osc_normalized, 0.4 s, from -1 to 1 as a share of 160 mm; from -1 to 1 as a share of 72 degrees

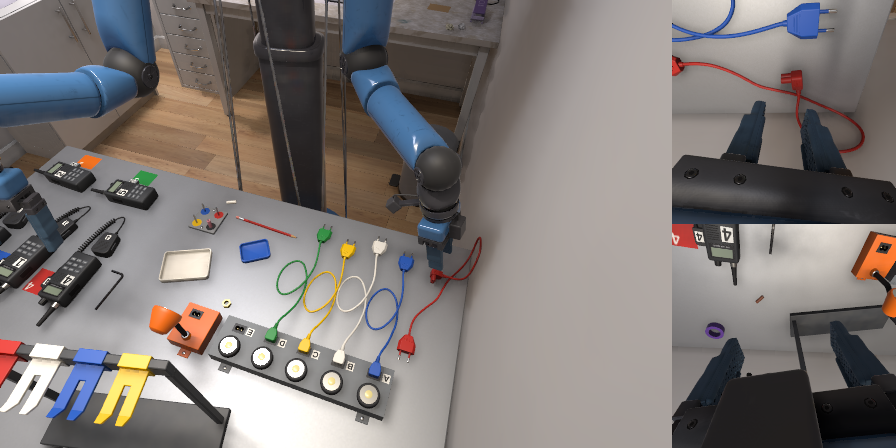R 530 -312 259, 26 6 -96, -15 99 3, 94. L 357 401 103, 10 22 -97, -91 42 0, 39. Base. Camera 828 242 760, -62 -8 -78, -13 99 0

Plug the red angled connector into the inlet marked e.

[0.000, 0.000, 0.000, 0.000, 0.000, 0.000, -1.00, -0.061, 0.141, -0.193, -0.009, -0.039, 0.226, 0.17, 0.000, 0.000, 0.000]
